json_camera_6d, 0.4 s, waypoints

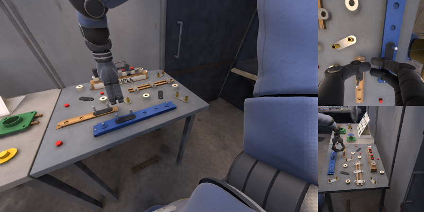R -197 -29 493, -1 77 64, 45 57 -69, 0, tips 0 -11 159, 15 8 160, -15 8 160. Base. Camera 384, 0 -77 -64
{"arm": {"position": [-0.197, -0.029, 0.493], "rotation": [0.895, -0.282, 0.347, 0.447, 0.574, -0.686], "gripper": 0.000, "thumb": [0.000, -0.011, 0.159], "index": [0.015, 0.008, 0.160], "middle": [-0.015, 0.008, 0.160]}, "base": [0.000, 0.000, 0.000]}

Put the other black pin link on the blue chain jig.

{"arm": {"position": [-0.289, -0.018, 0.509], "rotation": [0.895, -0.283, 0.346, 0.447, 0.573, -0.687], "gripper": 0.029, "thumb": [0.000, -0.026, 0.159], "index": [0.015, 0.025, 0.160], "middle": [-0.015, 0.026, 0.160]}, "base": [0.000, 0.000, 0.000]}
